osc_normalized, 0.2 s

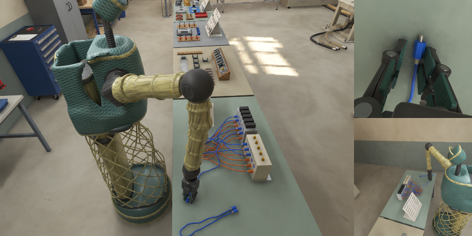R 387 -553 20, -5 -5 -100, -81 58 1, 28. Base. Camera 307 -1196 1141, 4 76 -65, 99 -10 -5

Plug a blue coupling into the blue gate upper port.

[0.013, 0.011, 0.006, 0.000, 0.000, 0.000, 0.50, 0.000, 0.000, 0.000]
